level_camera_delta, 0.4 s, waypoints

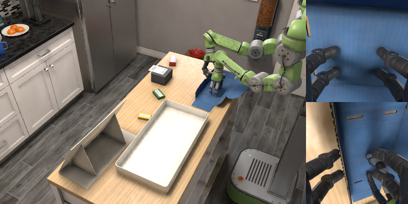R 394 1184 1711, 10 91 -39, 80 -31 -51, 44, tips 19 -31 147, 18 29 147, -18 32 147, -18 -30 147. L 411 1235 1608, 1 100 -1, 48 1 88, 56, tips 19 36 147, 18 -36 147, -18 -36 147, -18 36 147. Base. Camera 2133, 0 64 77, 100 1 0

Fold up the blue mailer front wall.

R499501501500500500498t500503500i500500500m500499499r500500500 L499501501500500500499t500501500i500501502m500500499r500503501 B500500500
